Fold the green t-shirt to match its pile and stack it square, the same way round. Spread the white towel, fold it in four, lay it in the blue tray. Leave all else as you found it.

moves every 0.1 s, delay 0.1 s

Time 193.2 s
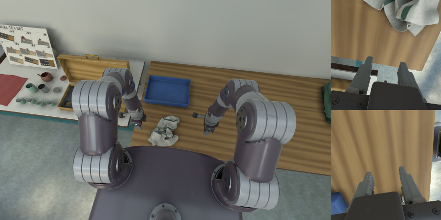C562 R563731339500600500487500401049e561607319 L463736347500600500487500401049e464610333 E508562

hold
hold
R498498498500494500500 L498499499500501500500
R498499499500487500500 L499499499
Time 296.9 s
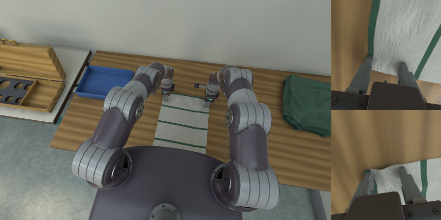C562 R567721380500600500485500401050e561611334 L502722390500600500485500401050e486618341 E508562

hold
hold
R499502498500500500495 L500502499500500499494
hold
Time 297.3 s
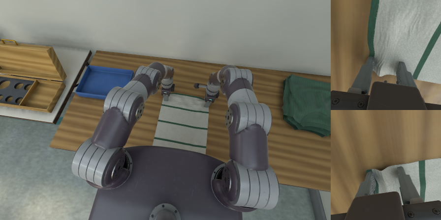C562 R567721380500600500485500401039e561611334 L503722390500600500485500401039e486618341 E508562

L499502499501500500500
hold
R500502498500500500494 L499502499500500500494
hold
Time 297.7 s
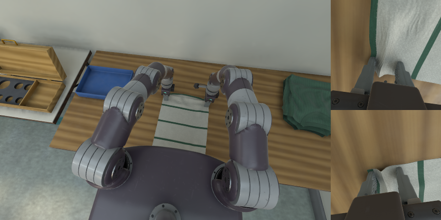C562 R567721380500600501485501401033e561611334 L502722390500600500485500401033e486618341 E508562

hold
hold
R500502499500500500494 L500502498500500500494
hold
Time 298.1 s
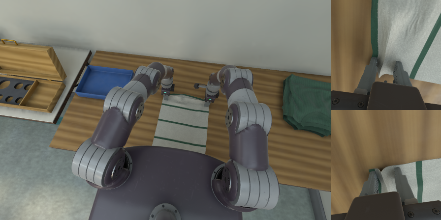C562 R567721380500600500485500401028e561611334 L503722390500600500485500401027e486618341 E508562

hold
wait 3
R500502499500500500494 L499502499500500500494
hold
hold
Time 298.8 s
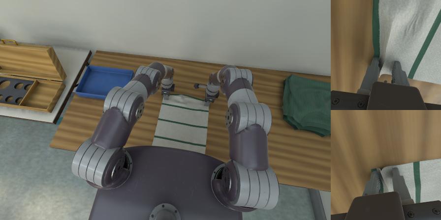C562 R567721380500600500485500401022e561611334 L502722390500600500485500401022e486618341 E508562

hold
R500501498500500500494 L500501498500500500495
hold
hold
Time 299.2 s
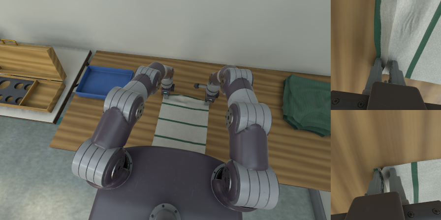C562 R567721380500600500485500401016e561611334 L503722390500600500485500401017e486618341 E508562

hold
R499501499500500500494 L499501499500500500493
hold
hold
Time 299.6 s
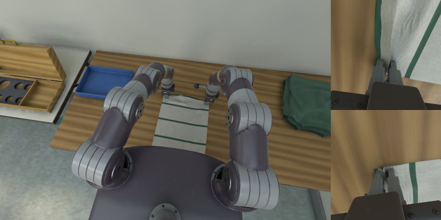C562 R567721380500600500485500401011e561611334 L502722390500600500485500401011e486618341 E508562

R500501499500500500496 L499501498500500499496
hold
L499501498500500500500
hold
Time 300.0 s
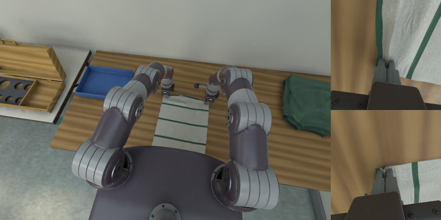C562 R567721380500600500485500401006e561611334 L503722390500600500485500401006e485618341 E508562

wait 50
R500500498 L499500498
hold
R499499499500500500495 L499499498
hold
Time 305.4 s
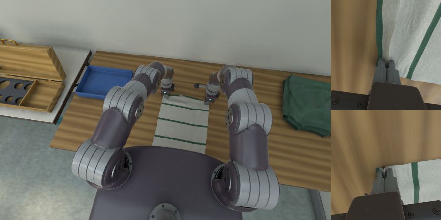C562 R567721379500600500485500401005e561611334 L502722390500600500485500401005e485618341 E508562

R500496498 L500496498500500500495
R500492498 L500492498
R499487497 L499487497
R499482495 L499482496
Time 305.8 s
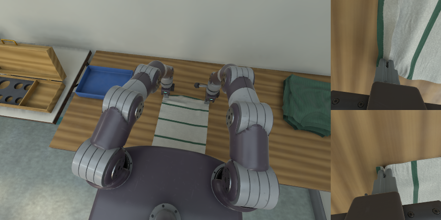C562 R566719379500600500485500401002e561609333 L502720389500600500485500401003e485616341 E508562

R499480495 L499480495
R499480494 L499480493
R499485494 L499485494
L499493497
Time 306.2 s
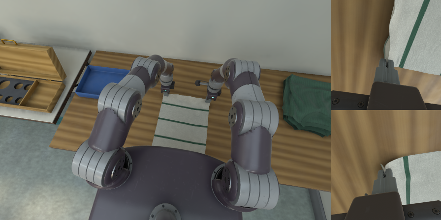C562 R566710377500600501485501401002e561599332 L502711387500600500485500401003e485606340 E508562

hold
hold
hold
hold
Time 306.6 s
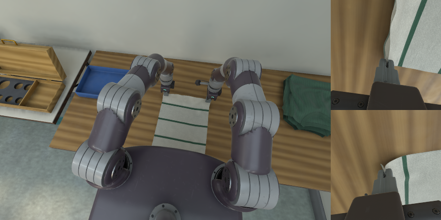C562 R566710376500600500485500401002e561599332 L502711387500600500485500401003e485605340 E508562

hold
R499496497 L499496497
R498492495 L499492494
R498487492 L498487491
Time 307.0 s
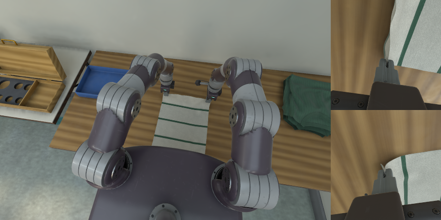C562 R566709376500600500485500401002e561599332 L502710386500600500485500401003e485605339 E508562

R497484488 L497484487
R497482485 L496481484
R496481483 L496480483
R496482482 L496482482
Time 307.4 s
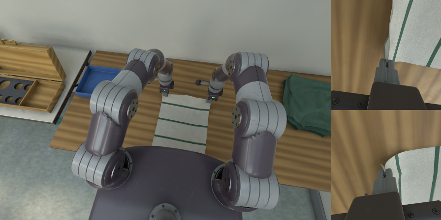C562 R565703371500600501485501401002e560591330 L501703381500600500485500401003e485596337 E508562

R496485482 L495485481
R496488481 L495488481
R496490480 L495490480
R495491477 L495492477
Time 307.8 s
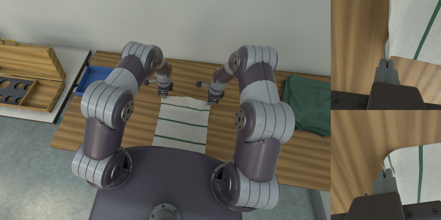C562 R563697363500600501485501401002e560582326 L499697373500600500485500401003e484586333 E508562

R495492476 L495492475
R495493474 L495493474
R494494473 L494494474
R494495474 L494495474
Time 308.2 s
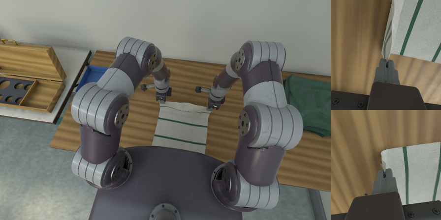C562 R561694353500600501485501401002e558575322 L497694363500600500485500401003e483579328 E508562

R495497474 L494497475
R495499475500500500500 L495500476501500500500
R495501475501500500500 L495502475
R495503476 L494503475501500500500
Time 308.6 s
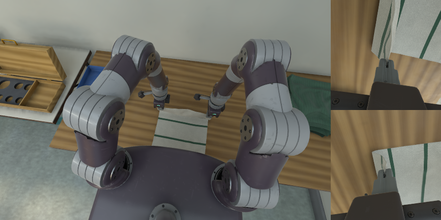C562 R559693341500600501485501401002e557570318 L495694351500600501485501401003e483574323 E508562

R495505476501500500500 L494505475502500499500
R495507476502500500500 L495507476
R494508477 L495508476501500499500
R495509478502500500500 L495509478501500499500
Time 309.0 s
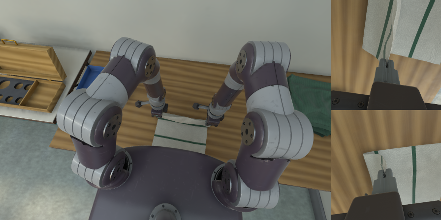C562 R557696332500600504485504401002e556571317 L493697342501600503485503401003e483573320 E508562

R496509479502500500500e497507504 L495509480502500499500e500506493
R496510479 L496510481
R496511480501500500500 L496512482501500499500
R496513480502500500500 L496514482501500499500e506510504
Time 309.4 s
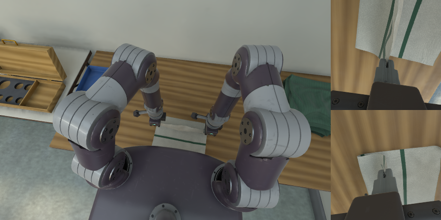C562 R555701323500600505485505401002e555574318 L491702333503600505485505401003e484576318 E508562

R496516479502500500500 L496515482501500499500e507512507
R496516480502500500500 L496516483e508515506
R496516481 L496517483502500499500
R496514484502500500500 L497515486
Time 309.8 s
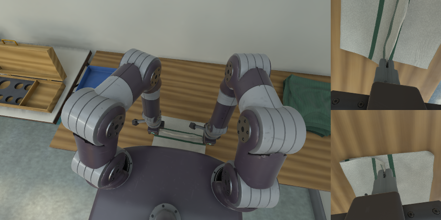C562 R554708315500600508485508402002e553581319 L489709326504600506485507401003e486581320 E508562

R497512486 L497512488
R498509489501500501500 L498509491501500499500
R499506493501500501500 L499506494
R499503497501500500500
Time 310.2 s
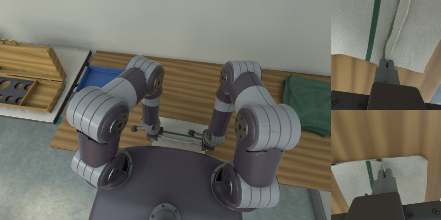C562 R553713310500600510484510402002e552589320 L489714322505600508485509402003e488587320 E508562

L499500499501500500500
hold
R500499499
hold
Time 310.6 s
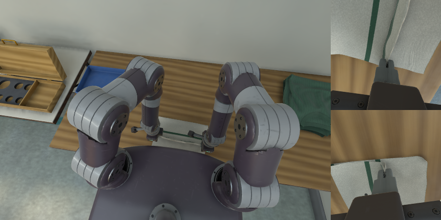C562 R553714309500599510485510402002e552590321 L488714322505599509485510402003e488588320 E508562

hold
L501500499
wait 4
R499500498 L499500498
R499500496 L499500495
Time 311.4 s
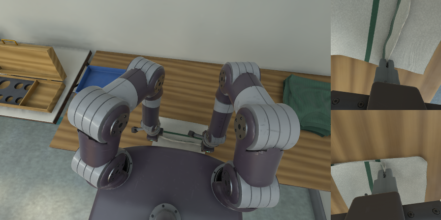C562 R553714309500599510485510402002e552590321 L489714322505599509485510402003e489588320 E508562

R498501494 L498501492
R498501492 L497501490
R498501492 L497501490
R498502493 L497502490
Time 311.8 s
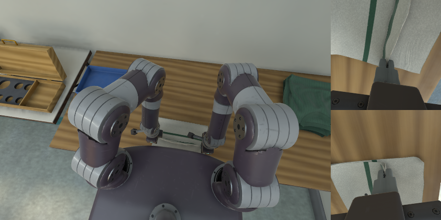C562 R552715307500599510485510402002e551591320 L488715319505599509485510402003e489589319 E508562

R498502494 L497502491
R498500496500500500517 L498501494500500500517
R499499497499500500500 L499500496499500500500
R499500498498500500529 L499499497498500501526
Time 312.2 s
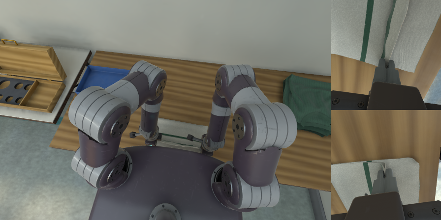C562 R551715305500599510484510402016e550592320 L487716316505599509485510402019e490590319 E508562

R499500498497500500500 L500499498497500502500
R500500497496500500525 L500500498497500502525
R500500497497500500500 L499501497497500502500
R499501497497500500509 L499501496497500502510
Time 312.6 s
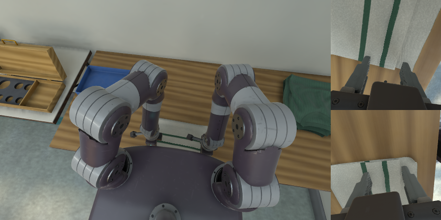C562 R551716304500600506484506401071e550592321 L487716315503600505485506401070e490590319 E508562

R499501497496500500500 L500501497497500501500
R500500498497500500500 L500500498497500501500
hold
R500500499499500500500
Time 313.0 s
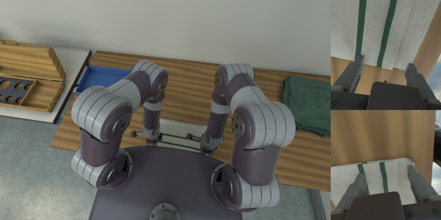C562 R551716304500600501484501401080e550592321 L487717314501600500485501401080e491590320 E508562

hold
hold
R494500500501500500497 L499501499500500500496
R487501500501500500493 L498502499500500500493
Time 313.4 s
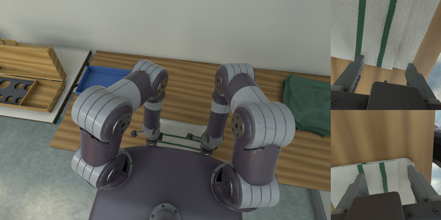C562 R551716304500600500484500401079e548592321 L487717314500600500485500401080e491590320 E508562

R481502500 L496503498
R478503500500500500497 L495504498500500500497
R480504500 L496504498
R485504499500500500497 L497504498500500500497
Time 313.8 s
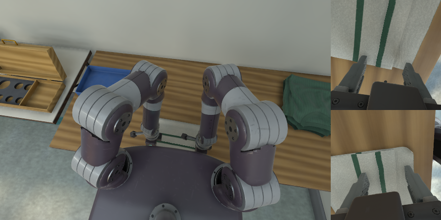C562 R544717304500600500484501401070e539593321 L486718314500600500485500401070e490592320 E508562

R492504498 L499504497
R498504497500500501497 L500503497501501500497
R500503496 L500502497
R500502496500500500500 L499502496500500500500
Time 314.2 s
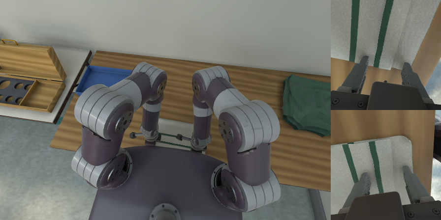C562 R539720303500600500484500401064e534596320 L485720313500600500484500401064e490594321 E508562

R499500496 L499501495
R499499495500500500496 L499500495500500500496
R500499495 L499499495
R500499495500500500496 L499499495500500500496
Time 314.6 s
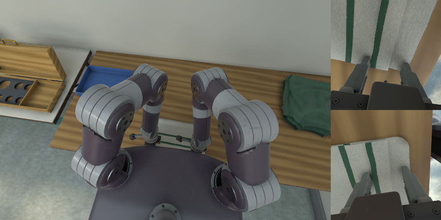C562 R539720302500600500484500401060e533596319 L485721311500600500484500401060e491595320 E508562

R499497496 L500497496
R499494496500500500494 L500494496500500500494
R499492495 L499491495
R499491494500500500493 L499490494500500500493
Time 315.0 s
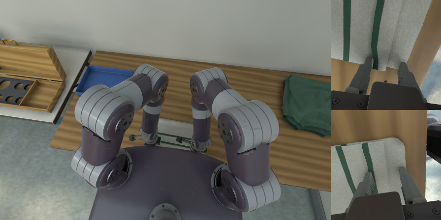C562 R539718300500600500484500401050e532594318 L484719309500600500484500401050e491593319 E508562

R500491494 L499491494
R499492494500500500493 L499493493500500500493
R499494492 L499495493
R499496492500500500496 L499496493500500500495
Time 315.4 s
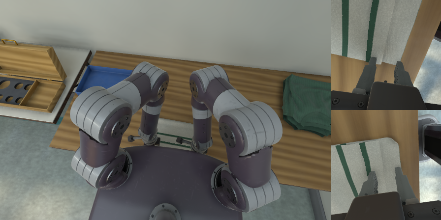C562 R539715298500600500484500401036e531592317 L484716307500600500484500401036e492590317 E508562

R499497493 L499497493
R499498494500500500496 L499497493500500500497
R499498495 L499498495
L499499496
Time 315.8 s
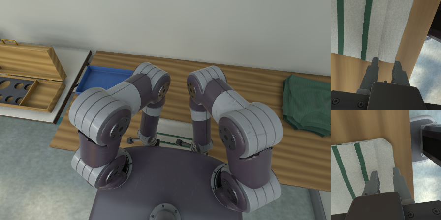C562 R538714295500600500484500401028e529591316 L484715304500600500484500401028e492589316 E508562

R500499498
hold
hold
hold
hold
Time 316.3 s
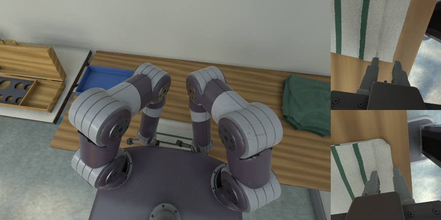C562 R538714295500600500484500401028e529591316 L483715304500600500484500401028e492589316 E508562

R501500501501500500510 L502499502500500500509
R503500504501500500519 L504500505501500500519
R506501508 L507501508
R509502511500500500510 L509501511500500500509
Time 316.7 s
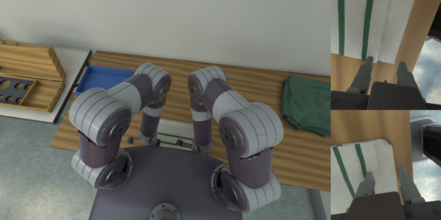C562 R539714296500600501484501401047e530591316 L485715306500600501484501401047e493589316 E508562

R510502513 L511501513500500500500
R510502513501500500509 L512502514501500500510
R510503512 L511503514
R509503512501500499510 L510503512501500500510
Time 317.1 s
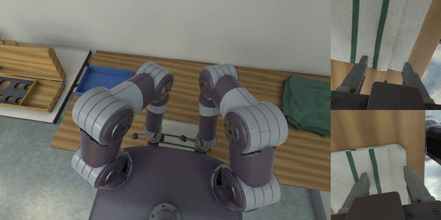C562 R543715302500600501484501401066e538591319 L489716312500600501484501401066e494589317 E508562

R506503509 L507503509
R504503506 L505503506
R502505502 L502505502
R500506500 L500506500
